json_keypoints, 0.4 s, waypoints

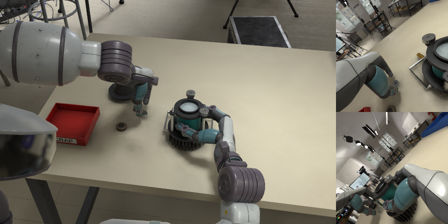R 690 -247 71, 56 81 -17, 82 -57 3, 58, tips 27 18 153, 32 97 155, 7 96 155. L 776 -99 45, -1 0 -100, -98 19 1, 20, tips 21 -30 153, 22 -86 155, 9 -54 93. Base. Camera -39 -234 746, 75 5 -66, 7 -100 0
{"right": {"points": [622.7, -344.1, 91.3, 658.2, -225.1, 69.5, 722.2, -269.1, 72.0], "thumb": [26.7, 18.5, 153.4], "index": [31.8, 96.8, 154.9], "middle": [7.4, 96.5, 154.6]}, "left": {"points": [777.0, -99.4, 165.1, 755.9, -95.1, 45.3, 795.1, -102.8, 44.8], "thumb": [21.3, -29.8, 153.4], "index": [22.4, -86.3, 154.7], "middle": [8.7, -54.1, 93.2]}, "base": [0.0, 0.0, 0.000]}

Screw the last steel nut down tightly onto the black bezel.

{"right": {"points": [625.3, -344.5, 82.3, 666.1, -229.5, 59.5, 718.2, -265.2, 60.2], "thumb": [24.7, 59.0, 142.9], "index": [29.5, 68.5, 148.7], "middle": [6.7, 79.8, 150.4]}, "left": {"points": [778.3, -100.6, 138.8, 764.2, -97.5, 19.0, 789.1, -102.5, 18.6], "thumb": [21.3, -41.1, 153.4], "index": [23.6, -76.1, 154.7], "middle": [8.6, -54.1, 93.3]}, "base": [-0.1, 0.2, 0.000]}
